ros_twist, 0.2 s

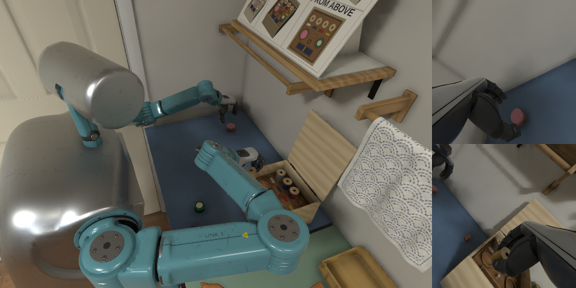R 524 -33 174, 30 1 -95, 95 11 30, 22, tips 16 29 124, 21 63 125, 4 68 125. L 651 346 108, 13 5 -99, -94 -32 -14, 61, tips 15 -9 124, 21 -85 125, 4 -85 125. Base. Camera 164 -501 807, 33 67 -67, 90 -43 2

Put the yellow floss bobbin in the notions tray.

right_twist: {linear: {x: 0.076, y: -0.118, z: 0.001}, angular: {x: 0.02, y: -0.04, z: -0.36}}
right_gripper: {position: 0.008}
right_thumb: {thumb_x: 0.000, thumb_y: 0.000, thumb_z: 0.000}
right_index: {index_x: 0.000, index_y: 0.000, index_z: 0.000}
right_middle: {middle_x: 0.000, middle_y: -0.005, middle_z: -0.002}
left_twist: {linear: {x: 0.000, y: 0.000, z: 0.000}, angular: {x: 0.00, y: 0.00, z: 0.00}}
left_gripper: {position: 0.062}
left_thumb: {thumb_x: 0.000, thumb_y: 0.000, thumb_z: 0.000}
left_index: {index_x: 0.000, index_y: 0.000, index_z: 0.000}
left_middle: {middle_x: 0.000, middle_y: 0.000, middle_z: 0.000}
cmd_vel: {linear: {x: 0.000, y: 0.000}, angular: {z: 0.00}}
